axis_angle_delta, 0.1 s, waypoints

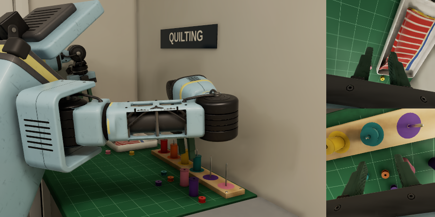R 484 -387 87, 11 -8 -99, -60 -80 0, 48. L 672 150 196, 15 -9 -98, 83 -53 17, 28. Base. Camera -527 -767 418, 90 41 -17, 42 -91 0

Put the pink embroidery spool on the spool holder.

right position: -1.8 -0.4 0.5; rotation: 0.89 0.44 0.08 0.3
left position: 0.0 0.1 0.0; rotation: 0.32 0.94 -0.10 0.4
base: 0.0 0.0 0.0
